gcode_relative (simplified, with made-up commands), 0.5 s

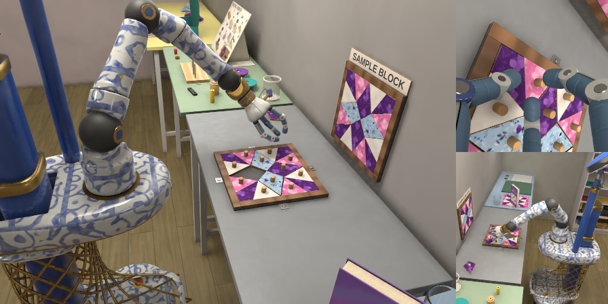R 614 100 86, 63 -36 -69, -10 -92 38, 26, tips 0 -21 146, 18 10 147, -19 11 147. Base. Camera 166 -861 685, 23 81 -55, 97 -26 2

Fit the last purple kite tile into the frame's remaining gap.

G91 G1 X22.2 Y111.8 Z1.0 A0.5 B-0.4 C9.9 S26.5
